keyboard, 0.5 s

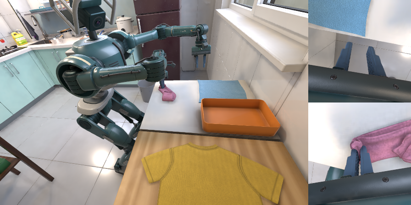R -3 494 793, 2 100 -5, 41 -5 -91, 6. L 258 404 856, 2 98 -18, -97 6 23, 30. Base. Camera 1269, -7 62 78, 99 12 0

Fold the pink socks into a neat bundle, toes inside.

R> d3 r7 s7 i1 e1 j1 x6
